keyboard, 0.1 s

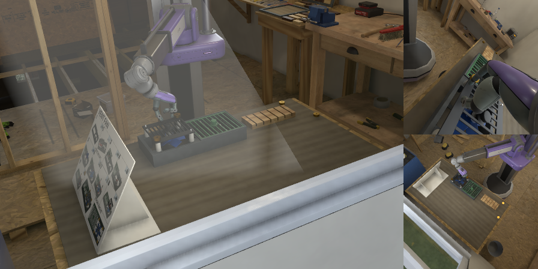R -191 748 1544, 0 100 0, 86 0 51, 16, tips 15 21 122, 16 69 123, 6 36 87, -9 31 78, -18 32 70. Base. Camera 870, -3 48 88, 100 7 0

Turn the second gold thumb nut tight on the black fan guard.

> d2 w5 z2
